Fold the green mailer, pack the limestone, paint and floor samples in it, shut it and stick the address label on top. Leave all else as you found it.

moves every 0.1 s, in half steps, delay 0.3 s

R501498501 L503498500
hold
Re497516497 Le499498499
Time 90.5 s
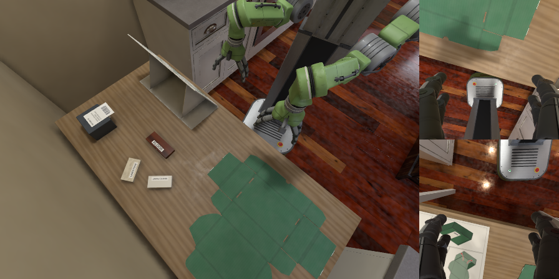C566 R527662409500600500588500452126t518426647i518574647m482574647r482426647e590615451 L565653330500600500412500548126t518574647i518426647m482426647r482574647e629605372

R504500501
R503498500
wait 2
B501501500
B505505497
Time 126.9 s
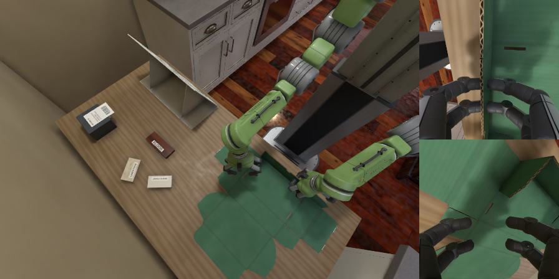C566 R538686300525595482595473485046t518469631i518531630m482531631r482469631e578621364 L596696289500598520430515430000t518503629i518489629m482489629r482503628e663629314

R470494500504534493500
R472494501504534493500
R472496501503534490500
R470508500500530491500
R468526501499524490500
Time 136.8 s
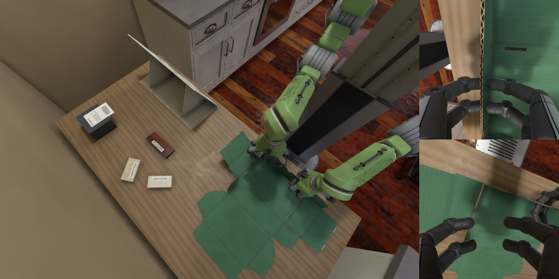C566 R557668307511599491590486458039t518473630i518528630m482527630r482473630e594618375 L596696289500598521430515430000t518504629i518489630m482488630r482503627e663629314

R518514505496464503500
R519516506497464501500
R519514506497464501500
R519514506495464502500
R520514504495464502500
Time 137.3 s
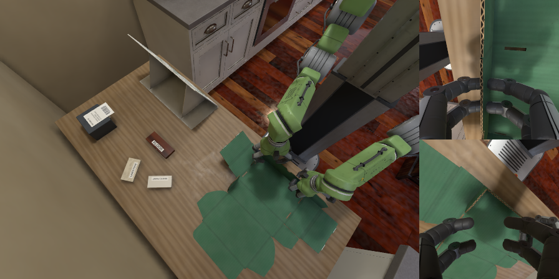C566 R563673309514599492599486495040t518472631i518528631m482527630r482473630e596621378 L596696289500598521430515430000t518504629i518489630m482488630r482503627e663629314

R520514504497464501500
R518514505497464501500
R518514505496464503500
R519516506496464503500
R520514504496464500500
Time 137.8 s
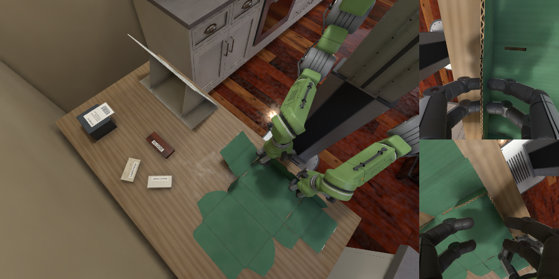C566 R567676310515599493596487527040t518472631i518528631m482527630r482473630e598624380 L596696289500598521430515430000t518504629i518489630m482488630r482503627e663629314

R519514506496464500500 Lm499523485r499476476
R518514505497466501500
R516512504497472501500
R513508505497478501500
R508504502499486502500
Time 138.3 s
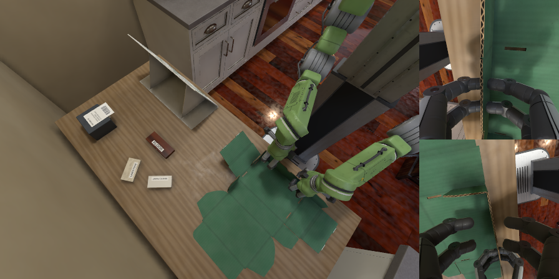C566 R573681311516599495579490561040t518472631i518528631m482527630r482473630e599626381 L596696289500598521430515430000t518504629i518489630m482488630r482503627e663629314

hold
hold
hold
R503516504t500506500i500495500m500495500r500505500
R503534506500502500500
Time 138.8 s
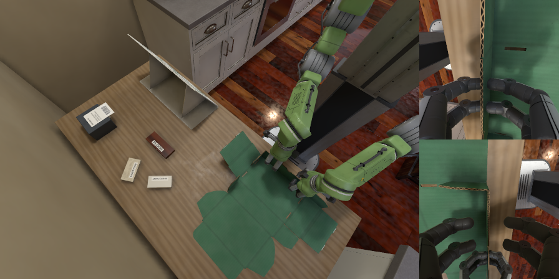C566 R575683312516599496569492572040t518472631i518528631m482527630r482473630e600627382 L596696289500598521430515430000t518504629i518489630m482488630r482503627e663629314

R503544504i500495500r500505500
R501548503t500502500i500495500m500495500r500505500
R501540503i500495500r500505500
R502526501t500502500i500495500m500495500r500505500
R502512501t500503500i500495500m500495500r500505500 Li499524482m499523485r499476477
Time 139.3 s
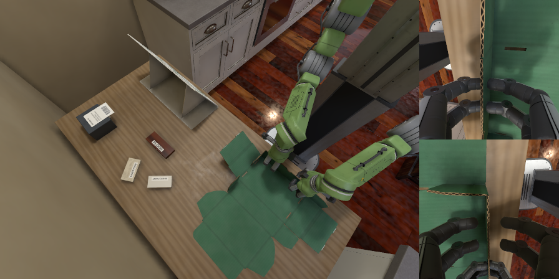C566 R575689312516599497570491571030t518478631i518523630m482523630r482477630e600629383 L596696289500598521430515430000t518504629i518489630m482488630r482503627e663629314

Rt500504500i500495500m500495500r500505500
Rt500504500i500495500m500495500r500505500
R502500501t500504500i500495500m500495500r500505500
Rt500504500i500495500m500495500r500505500
Rt500504500i500495500m500495500r500505500
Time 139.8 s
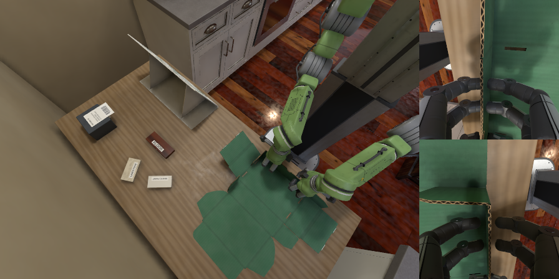C566 R575696312516599497570491571019t518481631i518516631m482516630r482484630e600630383 L596696289500598521430515430000t518504629i518489630m482488630r482503627e663629314

Rt500504500i500495500m500495500r500505500
Rt500504500i500495500m500495500r500499500
Rt500505500i500495500m500495500r500499500
Rt500505500i500500499m500500501
Rt500503498i500495497m500496497r500506497
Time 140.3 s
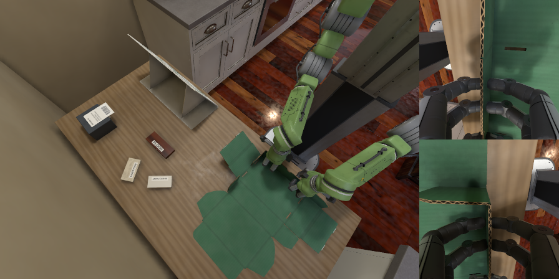C566 R575696312516599496570492571004t518488631i518508631m482508630r482491631e601630383 L596696289500598521430515430000t518504629i518489630m482488630r482503627e663629314

Rt500509492i500485489m500485489r500517489
Rt500515487i500476481m500476481r500524482 Lt500491493i499519487m499518489r499481484
R502500501t500517486i500474479m500475479r500526480 L504502502t500497497i500508496m500507497r500492495
Ri500475479 Lt500501500i500500501m500500501r500499500
Lt500501500i500499500m500499500r500501500
R502500501 L502504501t500502500i500498500m500499500r500501500
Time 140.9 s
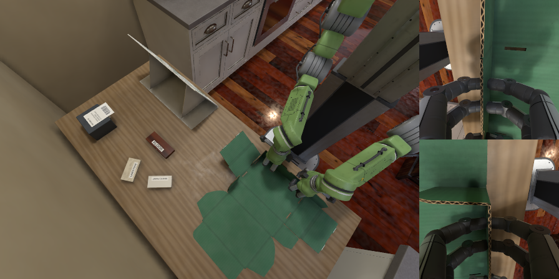C566 R575696312516599496570491571000t518492630i518506630m482506630r482491630e601630383 L596696289500598521430515430000t518504629i518489630m482488630r482503627e663629314

R502502501 L502504501t500503500i500498500m500498500r500502500
L505500498499500502500t500508501i500495500m500495500r500507501
L518498487495500504500t500513502i500489500m500489500r500514502
L534500475492500507500t500517501i500485500m500485500r500519503
L546500466490502510500t500518501i500483502m500484502r500520502
